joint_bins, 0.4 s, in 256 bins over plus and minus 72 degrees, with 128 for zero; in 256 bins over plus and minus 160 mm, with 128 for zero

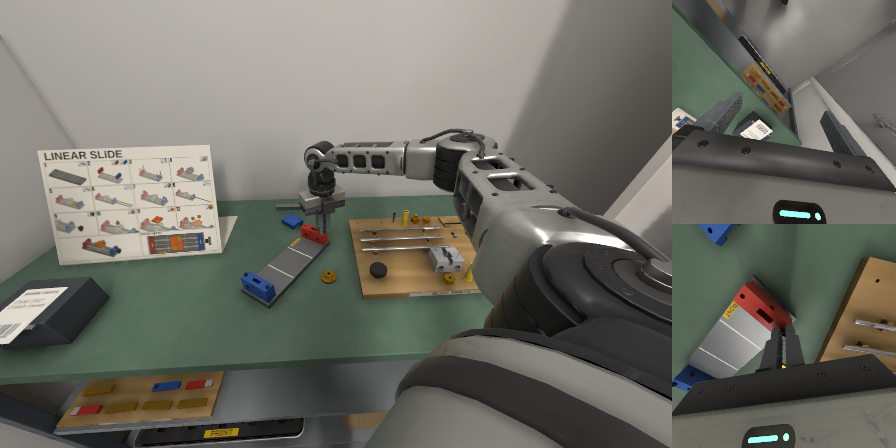R joints 90 58 -98 78 -88 82 36, 501 -380 63, 0 0 -100, -27 -96 -1, 7. L joints -35 134 52 96 125 -93 38, 420 262 301, 0 0 -100, 0 100 0, 110. Torso joints 441. Base. Head -43 36. Camera 104 -60 450, 59 -55 -59, -68 -73 0

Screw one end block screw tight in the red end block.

129 128 126 129 128 127 215 0 128 128 128 128 128 128 128 255 129 128 128 128 128 128
